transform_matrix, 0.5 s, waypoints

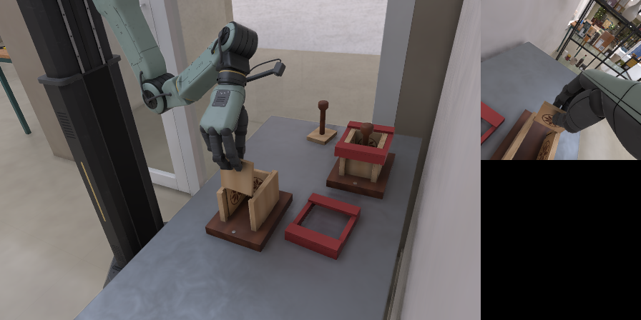R 547 -208 211, 8 -2 -100, -3 -100 2, 5, tips 20 44 149, 31 67 150, 9 67 150, -13 52 67. Base. Camera 878 -772 635, -41 73 -54, 89 44 -9
matrix: 0.996 -0.032 0.084 0.547 -0.031 -0.999 -0.023 -0.208 0.085 0.020 -0.996 0.211; gripper: 0.005; thumb: 0.020 0.044 0.149; index: 0.031 0.067 0.150; middle: 0.009 0.067 0.150; ring: -0.013 0.052 0.067
base: 0.000 0.000 0.000

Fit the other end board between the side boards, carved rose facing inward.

matrix: 0.995 -0.032 0.091 0.550 -0.029 -0.999 -0.028 -0.208 0.092 0.026 -0.995 0.203; gripper: 0.000; thumb: 0.022 0.067 0.140; index: 0.029 0.056 0.146; middle: 0.007 0.055 0.144
